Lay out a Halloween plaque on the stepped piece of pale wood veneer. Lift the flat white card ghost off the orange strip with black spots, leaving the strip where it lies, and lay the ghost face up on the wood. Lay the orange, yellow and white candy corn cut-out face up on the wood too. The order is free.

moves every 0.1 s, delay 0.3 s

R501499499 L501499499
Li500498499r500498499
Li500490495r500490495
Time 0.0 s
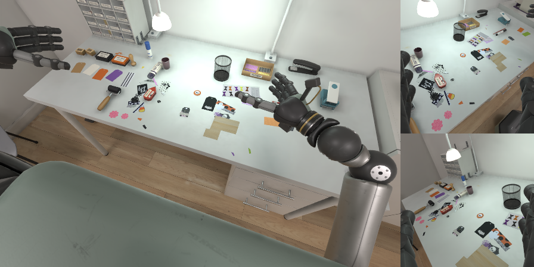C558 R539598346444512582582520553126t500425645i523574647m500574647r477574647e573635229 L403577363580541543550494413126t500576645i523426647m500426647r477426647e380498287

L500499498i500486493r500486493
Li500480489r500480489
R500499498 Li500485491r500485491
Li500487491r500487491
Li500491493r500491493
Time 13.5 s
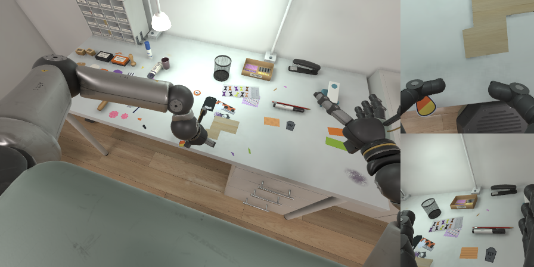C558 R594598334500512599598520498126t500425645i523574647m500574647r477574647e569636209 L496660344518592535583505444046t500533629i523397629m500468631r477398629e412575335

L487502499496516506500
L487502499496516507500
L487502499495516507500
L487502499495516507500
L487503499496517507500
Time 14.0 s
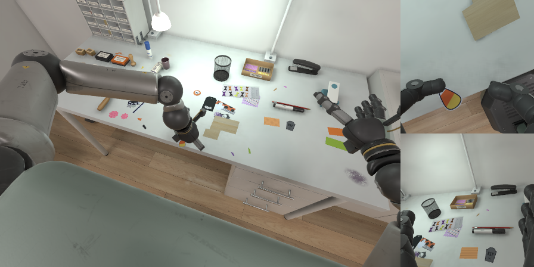C558 R594598334500512599598520498126t500425645i523574647m500574647r477574647e569636209 L489662343515596523563508423046t500533629i523397629m500468631r477398629e407572334

L488504499496517507500e504489505
L488505500496516506500e505488505
L491504500496513505500e511481508
L495504497497510504500e520467513
L496503498498509504500e530453516
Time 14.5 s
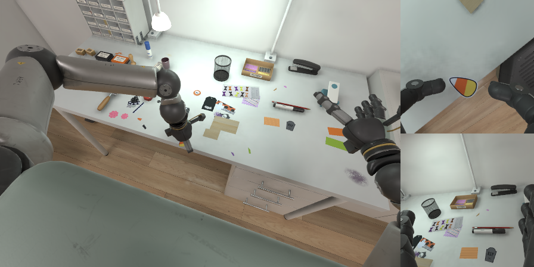C558 R594598334500512599598520498126t500425645i523574647m500574647r477574647e569636209 L481664343507599510532508406046t500533629i523397629m500468631r477398629e408567335

Re501500501 L496504499498508504500e532455513
L495503501499505503500e527466508
L496501501499503502500e517482504
L498500500e505495501
Le500501500
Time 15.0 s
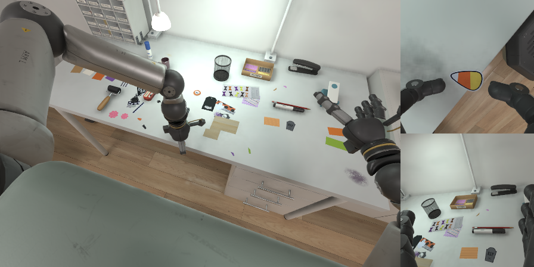C558 R594598334500512599598520498126t500425645i523574647m500574647r477574647e568636209 L479666343501600505515505401046t500533629i523397629m500468631r477398629e418550341

Re499499501
hold
hold
hold
hold
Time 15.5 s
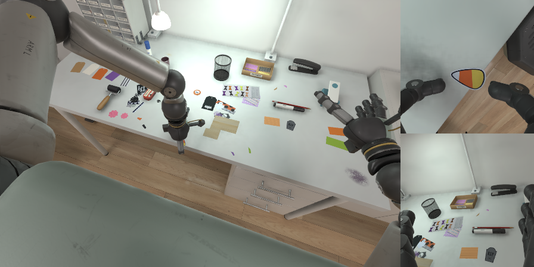C558 R594598334500512599598520498126t500425645i523574647m500574647r477574647e568636209 L478667343500600504512504401046t500533629i523397629m500468631r477398629e422545341

L501500500
L504501500501499500500
L504502500
L502502500
hold
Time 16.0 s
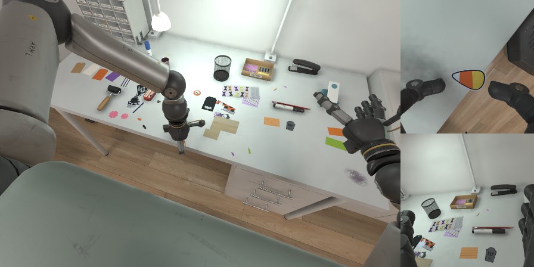C558 R594598334500512599598520498126t500425645i523574647m500574647r477574647e568636209 L478667343500600504512504401046t500533629i523397629m500468631r477398629e423546342

L500501499
L500501499
L500501499
L500501499
L499502499
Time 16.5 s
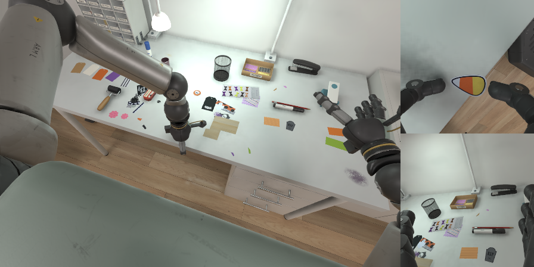C558 R594598334500512599598520498126t500425645i523574647m500574647r477574647e568636209 L479669343500600505513505401046t500533629i523397629m500468631r477398629e424547342

hold
Lm500500501
hold
Lm500500502
Lt500501500
Lt500498500m500503501
Lt500494500m500507501
Lt500491500m500510501
Lt500497499i500501500m500501500
Lt500496498i500504503m500503499r500505504
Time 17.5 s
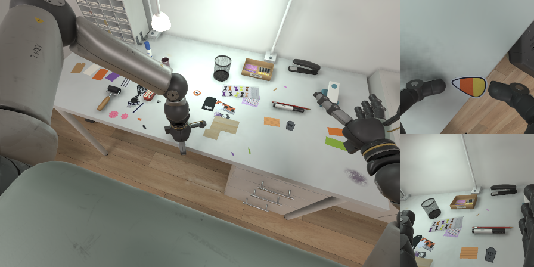C558 R594598334500512599598520498126t500425645i523574647m500574647r477574647e568636209 L479669344500600505513505401045t500532629i523397629m500469630r477398629e424547342

Lt500497498i500506505m500503499r500506505
Lt500496499i500506505r500506505
L500500499t500498500i500506505r500506505
Lt500498500i500506505r500506505
Lt500498500i500507505m500503500r500506505
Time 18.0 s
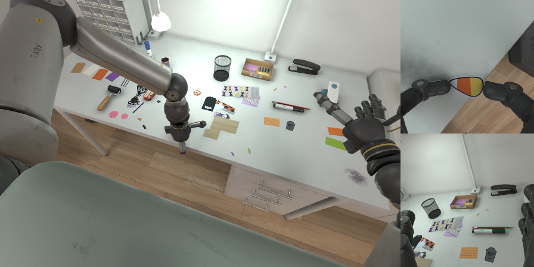C558 R594598334500512599598520498126t500425645i523574647m500574647r477574647e568636209 L479669343500600505513505401033t500526628i523401632m500475629r477401632e424547342

L500499499500500500500t500497500m500503500r500506505
Lr500505504
L500499499t500496499i500507504
L500497500i500507504r500502502
L502494501i500507504
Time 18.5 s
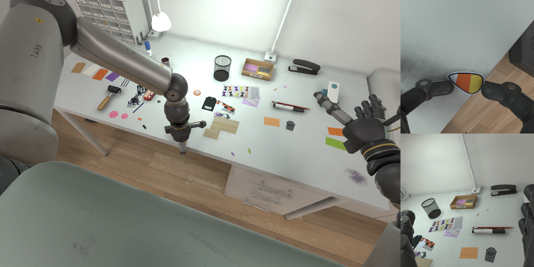C558 R594598334500512599598520498126t500425645i523574647m500574647r477574647e568636209 L479669344499600506513506401028t500524629i523405636m500478629r477405635e424547342

L505490504i500505503r500500499
L509486506499500500500i500501501m500500501r500499499
L508488505t500499500i500499500r500500499
L504494502i500498499r500503502
Li500498499m500501500r500503502
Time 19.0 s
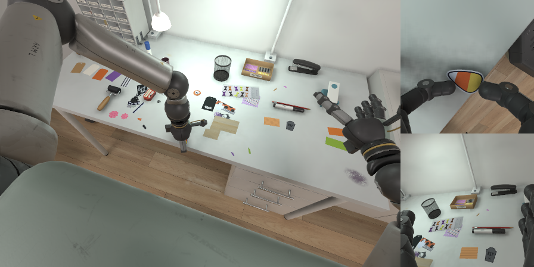C558 R594598334500512599598520498126t500425645i523574647m500574647r477574647e568636209 L481666345500600505513505401024t500521628i523413640m500480629r477408637e425545342

Lr500501501
Lt500501500i500497498r500499499
Li500496498r500497498
Li500495497m500499501r500496497
L499500500i500496497r500495497
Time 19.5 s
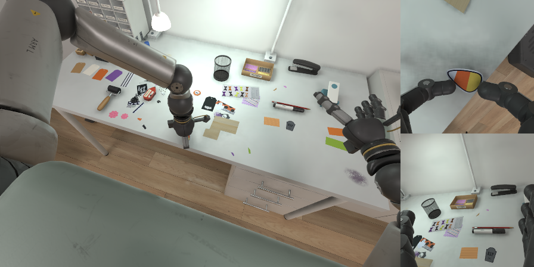C558 R594598334500512599598520498126t500425645i523574647m500574647r477574647e568636209 L482664346500600505513505401023t500521628i523410639m500480630r477409638e426544342

Lt500501501i500495496r500496497
Li500492493r500492493
hold
Li500496497
Li500497497
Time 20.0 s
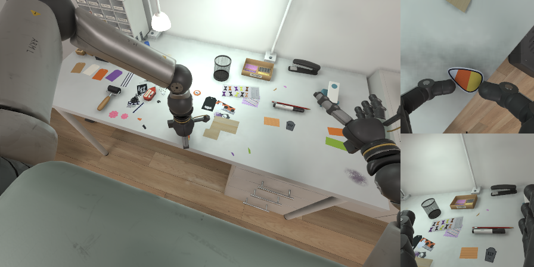C558 R594598334500512599598520498126t500425645i523574647m500574647r477574647e568636209 L482664346500600505513505401024t500522628i523405635m500479630r477404635e426544342

hold
hold
L502499500
L505500501
L507500502
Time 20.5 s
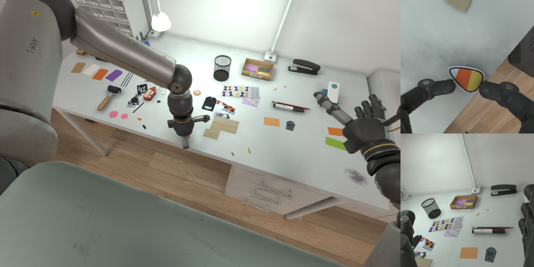C558 R594598334500512599598520498126t500425645i523574647m500574647r477574647e568636209 L482664346500600505513505401025t500522629i523398630m500479630r477398629e426544342

L505500501
hold
hold
L508500502
L517501506
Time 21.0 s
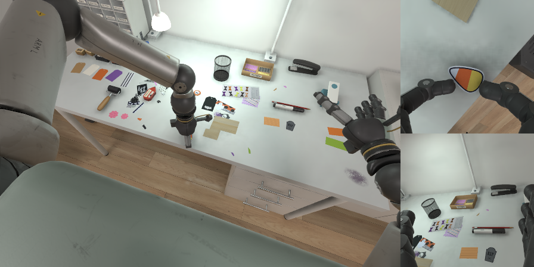C558 R594598334500512599598520498126t500425645i523574647m500574647r477574647e568636209 L484664347499600505513505401025t500522629i523397629m500479630r477398629e428544342

L524502508
L527502509
L530502510
L530502511
L526502509
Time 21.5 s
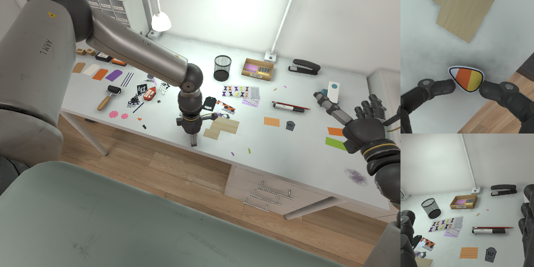C558 R594598334500512599598520498126t500425645i523574647m500574647r477574647e568636209 L492665349499600505513505401025t500522629i523397629m500479630r477398629e437546344

L522501508
L517500506
L512500504
L506500501
hold
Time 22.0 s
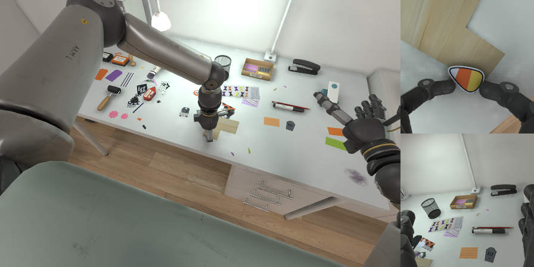C558 R594598334500512599598520498126t500425645i523574647m500574647r477574647e568636209 L507666355499600504513505401025t500522629i523397629m500479630r477398629e449549343

hold
hold
hold
hold
L498499500
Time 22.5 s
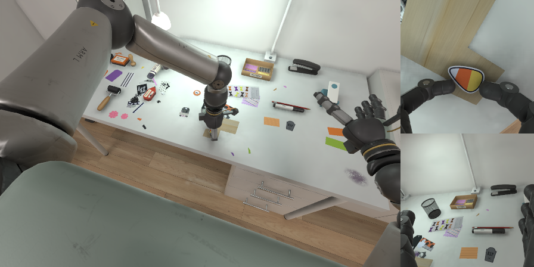C558 R594598334500512599598520498126t500425645i523574647m500574647r477574647e568636209 L509666355500600505513505401025t500522629i523397629m500479630r477398629e451549343

hold
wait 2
L500502500
L500504500
L500504500
L499503500
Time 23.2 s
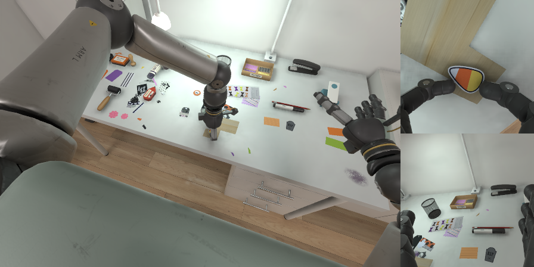C558 R594598334500512599598520498126t500425645i523574647m500574647r477574647e568636209 L509666356500600505513505401025t500522629i523397629m500479630r477398629e451549343

L499501499
hold
hold
Lt500501500
Lt500503500m500498500
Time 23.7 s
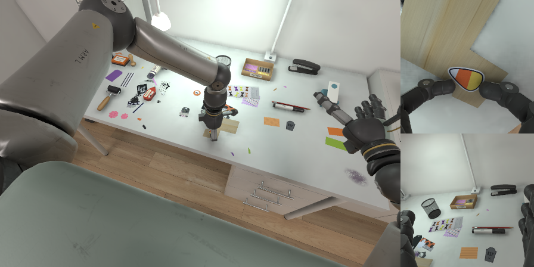C558 R594598334500512599598520498126t500425645i523574647m500574647r477574647e568636209 L509668356500600505513505401025t500522629i523397629m500479630r477398629e451550343

Lt500507501m500493501
Lt500512501m500490500
Lt500516502m500487502
Lt500516503m500487503
Lt500514503m500489503
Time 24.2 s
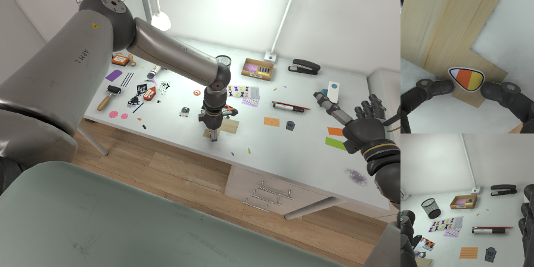C558 R594598334500512599598520498126t500425645i523574647m500574647r477574647e568636209 L509668356500600505513505401034t500526629i523397629m500475630r477398629e451550343

Lt500511503m500491502
Lm500496502
L499501499t500505503m500503500
L499499499t500503503m500505499
L499497499t500501503m500505499
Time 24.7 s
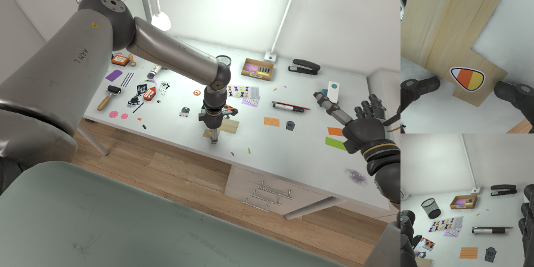C558 R594598334500512599598520498126t500425645i523574647m500574647r477574647e568636209 L509668356500600504513504401062t500540630i523397629m500461633r477398629e451550344

L499493499t500500502
L499489499t500498501
L500491499t500495499
Lt500494498
hold
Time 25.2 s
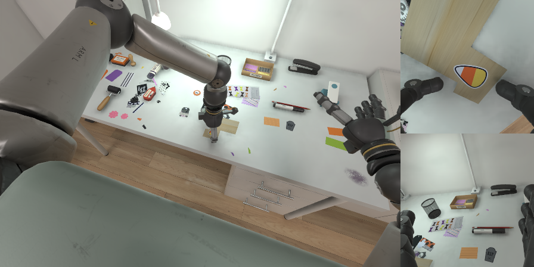C558 R594598334500512599598520498126t500425645i523574647m500574647r477574647e568636209 L509665356500600504513504401058t500542633i523397629m500466633r477398629e451549343

hold
L502496508500494500500t500497497m500502498
L505493517500488500500t500499501i500501501m500503499r500501501
L507494523500485499500i500504503r500502502
L508498526499484499500t500498499i500499500m500501499r500499500
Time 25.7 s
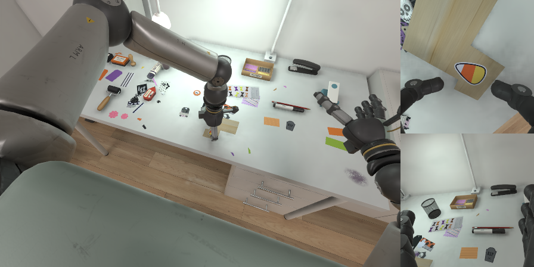C558 R594598334500512599598520498126t500425645i523574647m500574647r477574647e568636209 L509664356499600505514505401052t500536631i523397629m500466633r477398629e450547343

L507500528499483500500t500499500i500501501m500501499r500501501
L508500528500483500500t500499498i500498498m500500499r500499499
L509500527500484499500
L508501527500484499500r500499499
L507502527500483499500
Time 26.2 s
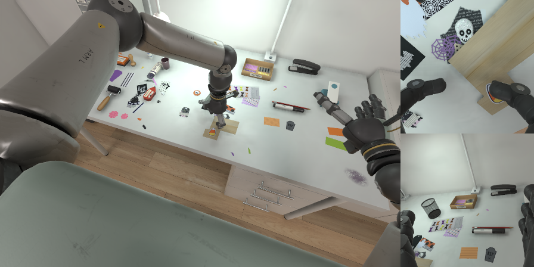C558 R594598334500512599598520498126t500425645i523574647m500574647r477574647e568636209 L514662372499600503545503411047t500534630i523399630m500469631r477398630e457551342

L508503527500483500500
L507504525500485500500
L506504522500487500500
L504504516500489499500
L503504510500492499500
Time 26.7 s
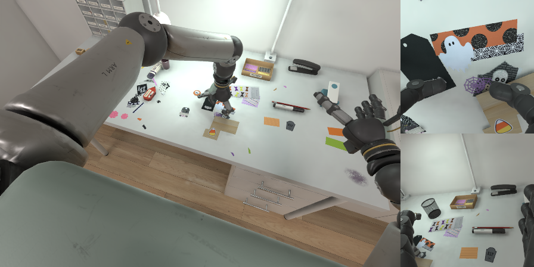C558 R594598334500512599598520498126t500425645i523574647m500574647r477574647e568636209 L518664386499600501570501429047t500534629i523398629m500469631r477398629e470559339

L501502505501496500500
hold
hold
hold
hold
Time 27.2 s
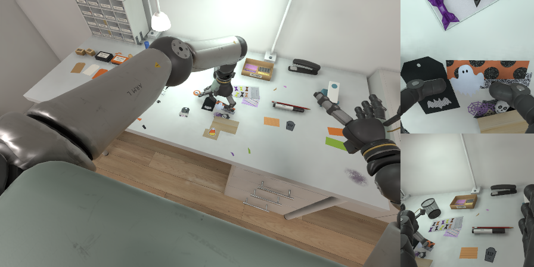C558 R593598334500512599598520498126t500425645i523574647m500574647r477574647e568636209 L520666391499600500578501438047t500534629i523398629m500469631r477398629e480565334

hold
L498499498
L497499497
hold
hold
hold
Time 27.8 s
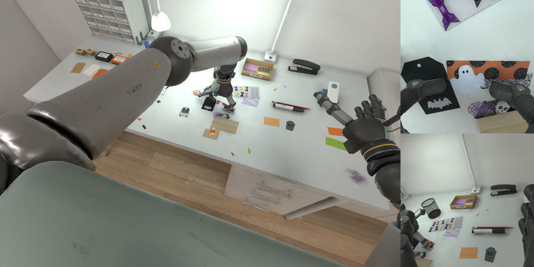C558 R593598334500512599598520498126t500425645i523574647m500574647r477574647e568636209 L520666391499600501578501438047t500534629i523398629m500469631r477398629e479565334

Lt500499500m500501500
L499501497500496500500t500499501i500500501m500502500r500501501
L499504495500493500500i500501502r500503503
L498504495500495499500t500499500i500500501m500501500r500499500
L498502497i500502502m500502499r500501501
L498500499t500500499i500500499m500499500r500499499
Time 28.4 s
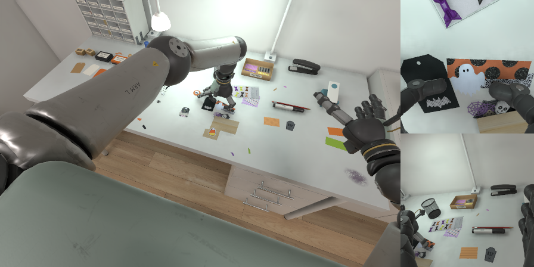C558 R594598334500512599598520498126t500425645i523574647m500574647r477574647e568636209 L520667391499600501581501442045t500533630i523397629m500470631r477398630e479566334

L499500498t500501500m500501499
L499500499t500500501i500501501m500501500r500499499
L499501499t500499500i500496496m500499501r500497497
Li500496496m500499501
L498501498
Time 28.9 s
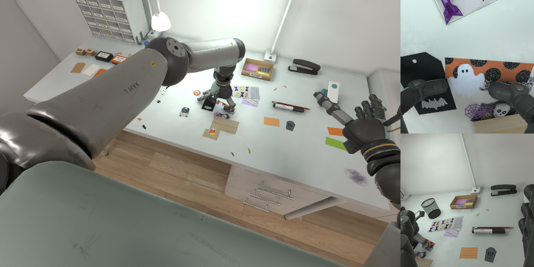C558 R594598334500512599598520498126t500425645i523574647m500574647r477574647e568636209 L520668390500600501582500443044t500533629i523401632m500471630r477400632e478566334

Lt500499500i500496497m500499500r500496496
Lr500497497
Li500497497
Li500499499
L499499499r500497498
